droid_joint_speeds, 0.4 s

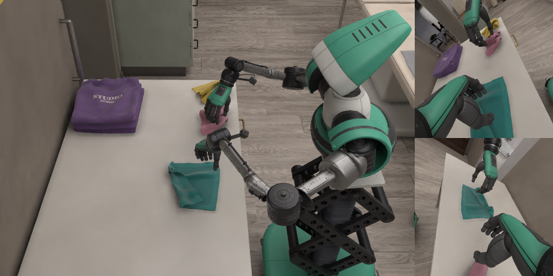R joints 24 48 -7 118 74 -85 -23, 451 -222 940, 1 1 -100, 57 82 1, 47, tips 15 16 124, 21 78 126, 4 78 126, -13 78 122, -28 80 109. L joints 85 39 -83 102 85 -59 -8, 484 19 924, -3 7 -100, -37 93 7, 47, tips 15 -16 124, 21 -78 125, 4 -78 125, -12 -78 122, -27 -80 109. Torso joints 250. Base. Camera 498 1239 2139, 0 -74 -67, -100 -1 1

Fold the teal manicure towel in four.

[0.00, 0.00, 0.00, 0.00, 0.00, 0.00, 0.00, 0.50, 0.000, 0.000, 0.000, 0.000, 0.000, 0.000, 0.000, 0.000, 0.000, 0.000, 0.000, 0.000, 0.000, 0.000, 0.000, -0.03, 0.20, 0.03, 0.13, -0.05, 0.03, 0.10, 0.51, 0.000, 0.000, 0.000, 0.000, 0.000, 0.000, 0.000, 0.000, 0.000, 0.000, 0.000, 0.000, 0.000, 0.000, 0.000, 0.000, 0.000, 0.000, 0.000]
